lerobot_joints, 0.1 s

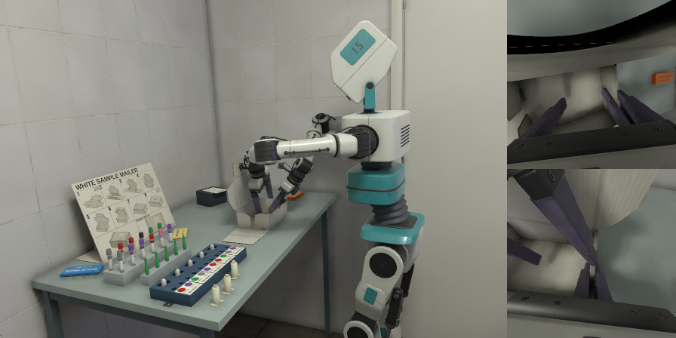R joints 97 1 -122 101 48 -66 112, 500 45 32, 62 8 -78, 12 -99 0, 9. L joints 90 42 -102 95 102 -59 55, 497 112 64, 6 -38 -92, 11 -92 39, 124. Torso joints 391. Base. Camera -352 1555 559, 52 -83 -19, -85 -52 -6
{"right_j1.pos": 97.0, "right_j2.pos": 0.8, "right_j3.pos": -121.8, "right_j4.pos": 101.0, "right_j5.pos": 48.3, "right_j6.pos": -65.6, "right_j7.pos": 112.1, "right_grip.pos": 7, "left_j1.pos": 90.2, "left_j2.pos": 41.8, "left_j3.pos": -102.0, "left_j4.pos": 94.8, "left_j5.pos": 101.8, "left_j6.pos": -58.6, "left_j7.pos": 55.4, "left_grip.pos": 97, "t1.pos": 390.8, "forward.pos": 0.0, "left.pos": 0.0, "turn_left.pos": 0.0}

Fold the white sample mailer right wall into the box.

{"right_j1.pos": 94.7, "right_j2.pos": 0.3, "right_j3.pos": -123.0, "right_j4.pos": 98.6, "right_j5.pos": 48.1, "right_j6.pos": -63.7, "right_j7.pos": 111.3, "right_grip.pos": 4, "left_j1.pos": 89.7, "left_j2.pos": 39.6, "left_j3.pos": -103.7, "left_j4.pos": 93.0, "left_j5.pos": 100.1, "left_j6.pos": -59.9, "left_j7.pos": 56.4, "left_grip.pos": 96, "t1.pos": 388.0, "forward.pos": 0.1, "left.pos": 0.1, "turn_left.pos": 0.0}
